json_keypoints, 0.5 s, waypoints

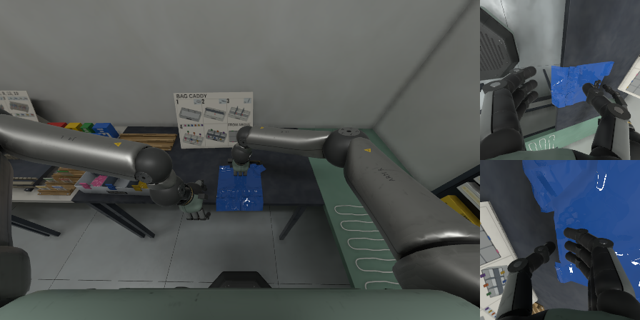R 645 0 783, 42 2 -91, -91 1 -42, 14, tips 0 -17 145, 23 15 147, 0 15 146, -23 15 146. L 408 139 879, 34 -14 -93, 94 -1 34, 74, tips 0 47 145, 23 -45 146, 0 -45 146, -23 -45 147. Base. Head 0 49. Camera 133 1 1430, 66 0 -75, 0 -100 0
{"right": {"points": [595.1, -2.8, 892.1, 660.5, -0.4, 790.1, 629.4, -0.1, 775.9], "thumb": [0.0, -16.7, 145.2], "index": [23.0, 15.0, 147.0], "middle": [0.0, 15.1, 146.2], "ring": [-23.0, 15.3, 146.4]}, "left": {"points": [367.5, 156.0, 990.5, 452.2, 138.1, 895.1, 363.9, 139.5, 862.8], "thumb": [0.0, 46.9, 144.8], "index": [23.0, -45.4, 146.4], "middle": [0.0, -44.9, 146.4], "ring": [-23.0, -45.0, 146.5]}, "base": [0.0, 0.0, 0.000], "head": [0.000, 0.852]}

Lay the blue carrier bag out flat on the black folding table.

{"right": {"points": [608.4, -2.5, 890.6, 674.9, -0.6, 789.2, 643.2, -0.4, 774.4], "thumb": [0.0, -17.4, 145.4], "index": [23.0, 18.0, 147.0], "middle": [0.0, 16.4, 147.2], "ring": [-23.0, 15.6, 146.8]}, "left": {"points": [367.6, 155.9, 990.4, 452.7, 138.0, 895.1, 363.7, 139.5, 862.5], "thumb": [0.0, 47.3, 144.8], "index": [23.0, -45.7, 146.4], "middle": [0.0, -45.2, 146.4], "ring": [-23.0, -45.4, 146.5]}, "base": [0.0, 0.3, 0.000]}
